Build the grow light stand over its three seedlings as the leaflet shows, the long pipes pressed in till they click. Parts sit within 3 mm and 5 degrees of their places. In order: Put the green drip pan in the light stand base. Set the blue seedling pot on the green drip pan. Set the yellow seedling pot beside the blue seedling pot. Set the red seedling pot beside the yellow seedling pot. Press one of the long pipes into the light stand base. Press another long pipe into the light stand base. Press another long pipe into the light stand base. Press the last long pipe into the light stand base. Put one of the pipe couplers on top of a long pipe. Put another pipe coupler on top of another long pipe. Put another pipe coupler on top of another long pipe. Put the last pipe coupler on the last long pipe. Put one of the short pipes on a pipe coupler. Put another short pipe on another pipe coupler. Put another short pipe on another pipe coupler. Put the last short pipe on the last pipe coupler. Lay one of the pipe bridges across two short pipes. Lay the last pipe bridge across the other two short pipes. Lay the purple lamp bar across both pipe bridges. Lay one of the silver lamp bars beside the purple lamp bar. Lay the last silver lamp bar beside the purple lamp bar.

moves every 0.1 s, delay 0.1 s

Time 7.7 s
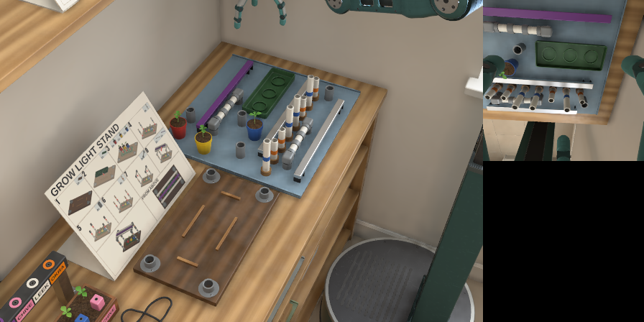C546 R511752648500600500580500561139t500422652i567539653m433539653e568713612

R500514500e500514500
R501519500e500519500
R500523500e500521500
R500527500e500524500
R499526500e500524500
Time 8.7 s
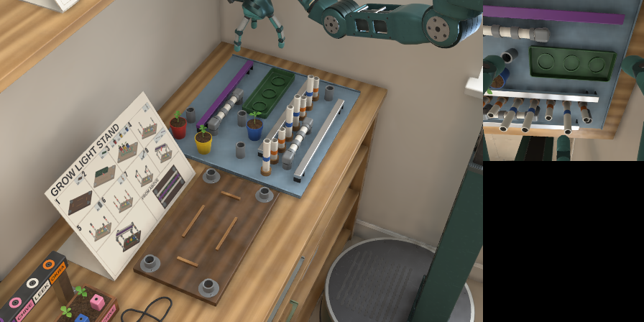C546 R511774648500600500580500561139t500422652i567539653m433539653e568733612

R500521500e500522500
R500521500e500522500
R500522500e500522500
R500523500e500522500
R500522500e500522500
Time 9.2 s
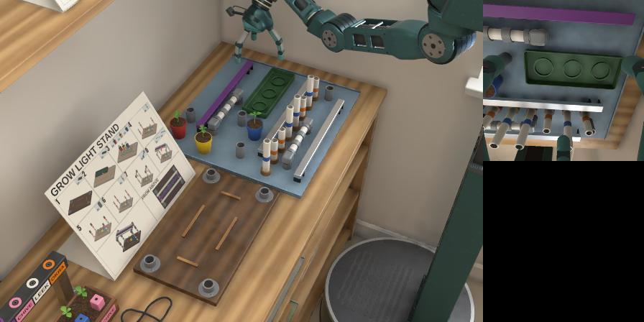C546 R511785648500600500580500561139t500422652i567539653m433539653e568744612

R500522500e500522500
R500521500e500522500
R500522500e500522500
R500521499e500522500
R500517499e499520500
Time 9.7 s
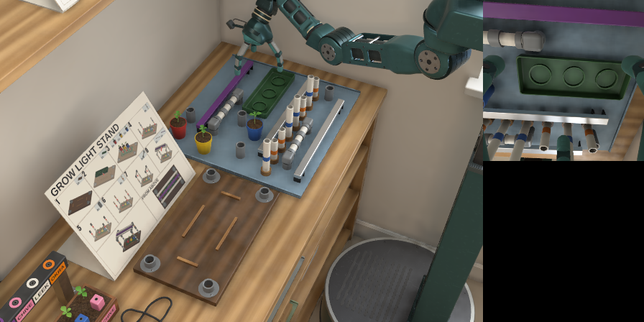C546 R511797648500600500580500561139t500422652i567539653m433539653e568755612

R500510500e499514501
R500504500
hold
hold
R500501500
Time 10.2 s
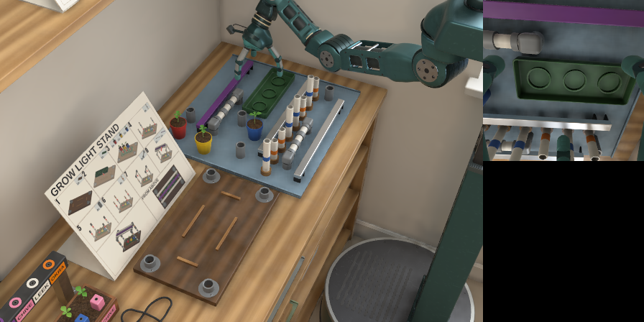C546 R511800648500600500580500561139t500422652i567539653m433539653e568761612

hold
R501502502
R509512508500502500500
R517524516500505500500
R523531520500506500500
R522530519500505500500
